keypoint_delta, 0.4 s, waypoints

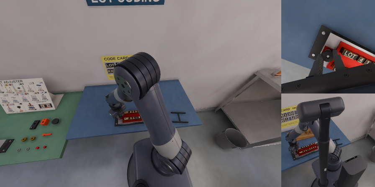R -156 656 322, 0 100 0, 65 0 76, 27. Base. Head -6 50. Camera 713, 0 77 64, 100 0 0

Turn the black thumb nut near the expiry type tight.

R499500501511499537489499463 B500500500
